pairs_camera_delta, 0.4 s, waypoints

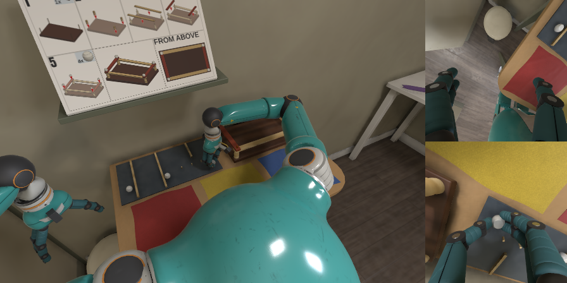R 2 83 903, 1 71 71, -59 58 -57, 11, tips 0 -14 145, 12 14 147, -12 15 147. L -360 228 550, 3 72 70, 60 -57 56, 126, tips 0 75 145, 12 -74 147, -12 -74 147. Base. Camera 719, -3 -72 -69

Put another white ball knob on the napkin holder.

R: position x=+54 y=-58 z=-44 rotation rx=-0.8 ry=-6.3 rz=+3.4 grip=-11 thumb thumb_x=+0 thumb_y=+8 thumb_z=-3 index index_x=+0 index_y=-7 index_z=-2 middle middle_x=+0 middle_y=-7 middle_z=-2 | base forward=+0 left=+0 turn_left=+0.0
